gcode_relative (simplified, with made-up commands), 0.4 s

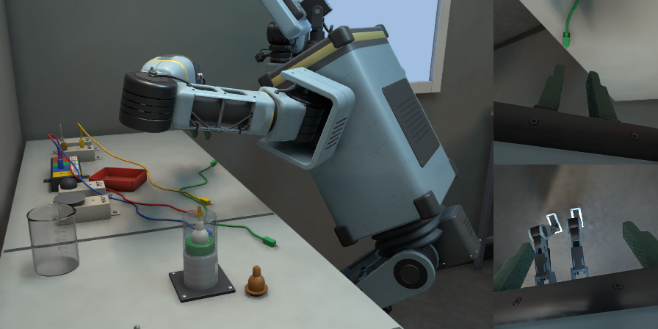R 322 -174 1019, 0 0 -100, 0 -100 0, 110. L 408 136 967, 17 -56 -81, 98 19 7, 28. Base. Camera -346 1221 1273, 47 -83 -29, -87 -49 1

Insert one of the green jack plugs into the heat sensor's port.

T2 G91 G1 X-16.3 Y-3.4 Z-27.2 A-8.0 B2.1 C3.9 S28.4
